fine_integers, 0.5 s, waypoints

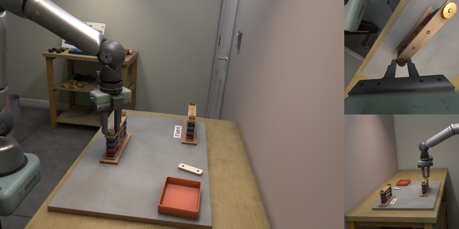R 8 -385 125, -1 0 -100, 68 -73 0, 30. Base. Camera -752 -579 501, 93 2 -38, 5 -99 8
784,-38536,12541,-29233,-11440,80,2990,0,0,0

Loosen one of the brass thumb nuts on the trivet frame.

773,-38516,12549,-30960,5512,61,2990,7,5,2
